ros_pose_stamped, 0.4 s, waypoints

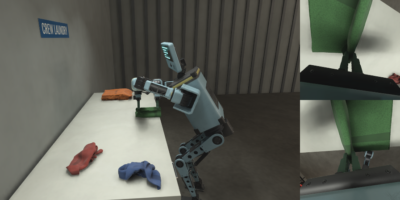R 346 6 887, -11 31 -94, 33 -88 -33, 11. L 505 64 885, -11 30 -95, -33 89 32, 11. Base. Camera -100 1679 1489, 28 -91 -29, -96 -29 -2
right_pose: {position: {x: 0.3456, y: 0.0060, z: 0.8867}, orientation: {x: -0.970, y: -0.175, z: 0.028, w: 0.164}}
right_gripper: {position: 0.0114}
left_pose: {position: {x: 0.5049, y: 0.0636, z: 0.8851}, orientation: {x: 0.176, y: -0.971, z: -0.157, w: 0.028}}
left_gripper: {position: 0.0105}
base: {forward: 0.0000, left: 0.0000, turn_left: 0.000}

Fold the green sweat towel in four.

right_pose: {position: {x: 0.3534, y: -0.0152, z: 0.8676}, orientation: {x: -0.961, y: -0.174, z: 0.037, w: 0.213}}
right_gripper: {position: 0.0065}
left_pose: {position: {x: 0.5126, y: 0.0426, z: 0.8646}, orientation: {x: 0.174, y: -0.962, z: -0.207, w: 0.034}}
left_gripper: {position: 0.0054}
base: {forward: 0.0000, left: 0.0001, turn_left: 0.000}
